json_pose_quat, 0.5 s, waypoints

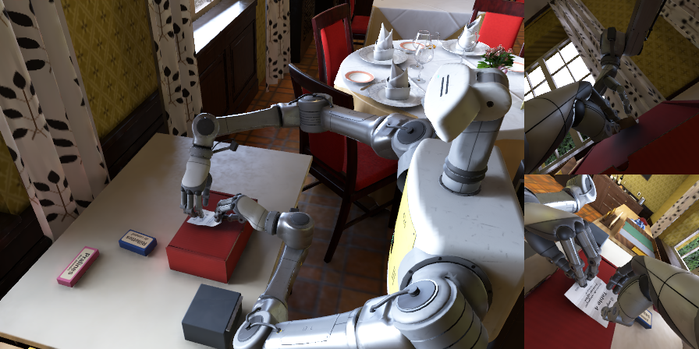R 645 -224 132, 0 0 -100, 7 100 0, 34, tips 14 25 134, 25 75 135, 6 76 135, -11 76 131. L 578 -213 127, 80 -10 -59, -59 7 -81, 0, tips 17 -42 134, 25 -54 135, 6 -57 135, -11 -55 131. Camera 241 650 953, 20 -78 -60, -97 -24 -1
{"right": {"position": [0.645, -0.224, 0.132], "rotation": [0.002, -0.036, -0.999, 0.000], "gripper": 0.034, "thumb": [0.014, 0.025, 0.134], "index": [0.025, 0.075, 0.135], "middle": [0.006, 0.076, 0.135], "ring": [-0.011, 0.076, 0.131]}, "left": {"position": [0.578, -0.213, 0.127], "rotation": [0.299, -0.590, 0.668, -0.341], "gripper": 0.000, "thumb": [0.017, -0.042, 0.134], "index": [0.025, -0.054, 0.135], "middle": [0.006, -0.057, 0.135], "ring": [-0.011, -0.055, 0.131]}}

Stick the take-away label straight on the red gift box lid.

{"right": {"position": [0.644, -0.219, 0.131], "rotation": [0.002, -0.037, -0.999, 0.000], "thumb": [0.014, 0.024, 0.134], "index": [0.024, 0.076, 0.135], "middle": [0.006, 0.076, 0.136], "ring": [-0.011, 0.075, 0.131]}, "left": {"position": [0.576, -0.213, 0.125], "rotation": [0.297, -0.593, 0.669, -0.336], "thumb": [0.017, -0.047, 0.133], "index": [0.024, -0.050, 0.134]}}
